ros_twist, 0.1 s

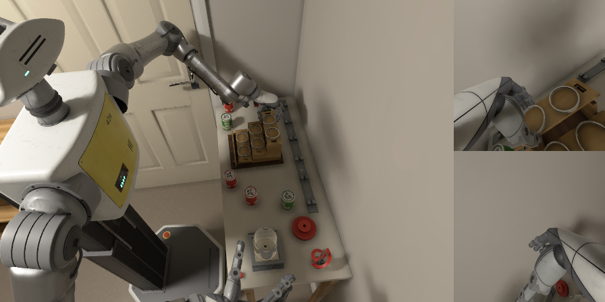R 476 -255 1266, 54 84 1, 78 -49 -38, 104, tips 9 -10 133, 25 112 135, 7 113 135, -11 113 131. L 562 441 961, 5 -6 -100, -100 -4 -4, 52, tips 12 -9 134, 26 -77 135, 6 -77 136, -11 -41 63. Base. Camera 464 -420 1894, -8 60 -80, 99 0 -11

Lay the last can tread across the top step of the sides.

right_twist: {linear: {x: 0.000, y: 0.000, z: 0.000}, angular: {x: 0.00, y: 0.00, z: 0.00}}
right_gripper: {position: 0.104}
right_thumb: {thumb_x: 0.000, thumb_y: 0.000, thumb_z: 0.000}
right_index: {index_x: 0.000, index_y: 0.000, index_z: 0.000}
right_middle: {middle_x: 0.000, middle_y: 0.000, middle_z: 0.000}
right_ring: {ring_x: 0.000, ring_y: 0.000, ring_z: 0.000}
left_twist: {linear: {x: 0.005, y: 0.004, z: -0.019}, angular: {x: 0.00, y: 0.00, z: 0.00}}
left_gripper: {position: 0.037}
left_thumb: {thumb_x: 0.000, thumb_y: 0.000, thumb_z: 0.000}
left_index: {index_x: 0.000, index_y: 0.000, index_z: 0.000}
left_middle: {middle_x: 0.000, middle_y: 0.000, middle_z: 0.000}
left_ring: {ring_x: 0.000, ring_y: 0.000, ring_z: 0.000}
cmd_vel: {linear: {x: 0.000, y: 0.000}, angular: {z: 0.00}}
